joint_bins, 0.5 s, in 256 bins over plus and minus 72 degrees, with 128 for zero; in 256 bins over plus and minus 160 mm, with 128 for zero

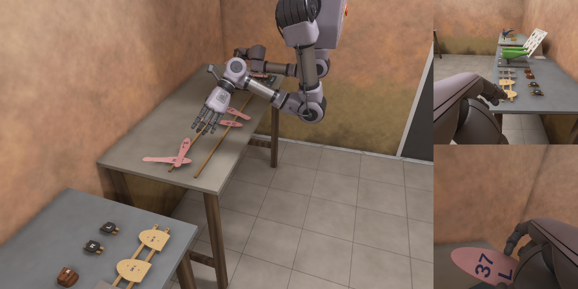R joints -12 -3 104 -60 -46 85, 467 -349 968, 54 -19 -82, 43 -77 47, 24, tips 15 20 109, 23 73 110, 5 44 63, -12 42 56, -28 40 51. L joints -18 -3 133 -51 -88 105, 328 399 1053, 58 21 -79, 27 -96 -5, 96, tips 15 12 123, 26 -105 124, 5 -106 125, -16 -106 122, -40 -102 103. Torso joints 639. Base. Camera -155 1233 1628, 37 -72 -58, -91 -39 -9

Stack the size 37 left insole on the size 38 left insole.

145 127 112 135 94 131 23 128 128 128 128 128 128 128 128 128 128 128 128 128 128 128 128 128 128 128 128 128 255 128 128 128 128 128 128 128 128 128 128 128 128 128 128 128 128 128 128 128
